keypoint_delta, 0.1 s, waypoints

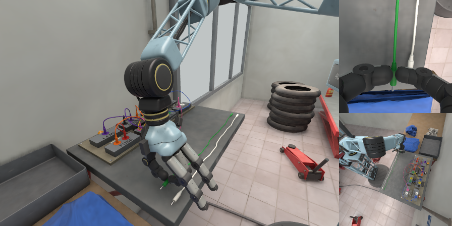R -18 340 333, 11 99 -8, 81 -13 -58, 2, tips 0 -16 158, 30 112 167, 0 10 160, -30 113 166. Base. Camera 378, -2 39 92, 100 5 0

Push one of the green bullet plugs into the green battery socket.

R479392553518498524511500531t500507497i500495502m500488493r500497502 B500500500
